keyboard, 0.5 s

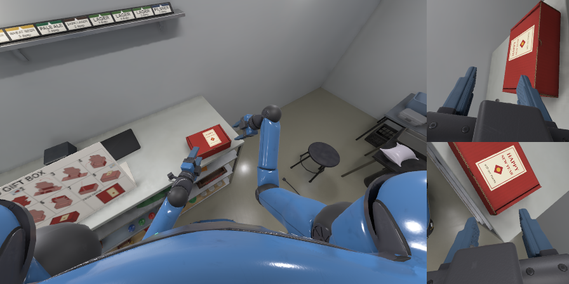R 123 592 466, -48 84 26, -10 -35 93, 60. L -78 608 341, 25 22 94, 14 96 -26, 60. Base. Head -4 56. Camera 790, 0 83 56, 100 0 0

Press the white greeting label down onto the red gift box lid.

esc
